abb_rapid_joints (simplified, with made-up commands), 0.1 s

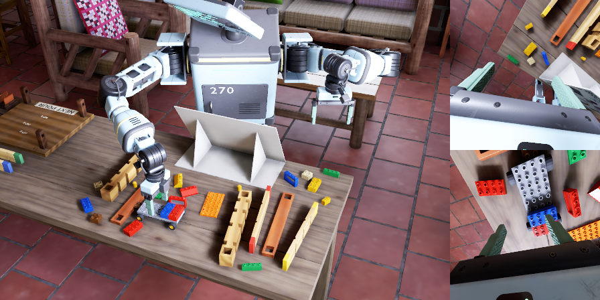R joints 117 37 -114 79 97 -71 -23, 577 -268 99, 0 -2 -100, -90 44 -1, 75. L joints 125 71 -81 123 106 -105 54, 380 337 313, 0 0 -100, 0 -100 0, 110. Torso joints 441. Base. Camera 1851 13 1244, -81 -3 -58, -2 100 -2
T_ROB_R: MoveAbsJ [117.1,36.9,-113.5,79.5,96.6,-70.8,-22.8], v10, fine, tool0;
T_ROB_R: g_MoveTo 74.5;
T_ROB_L: MoveAbsJ [125.4,71.4,-80.7,122.8,105.5,-105.4,53.9], v10, fine, tool0;
T_ROB_L: g_MoveTo 110.0;
Set_torso [441.2];
Set_base [0.0,0.0,0.0];

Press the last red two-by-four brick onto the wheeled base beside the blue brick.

T_ROB_R: MoveAbsJ [115.4,38.4,-113.8,72.0,98.3,-70.4,-25.8], v300, fine, tool0;
Set_base [0.0,0.1,0.0];
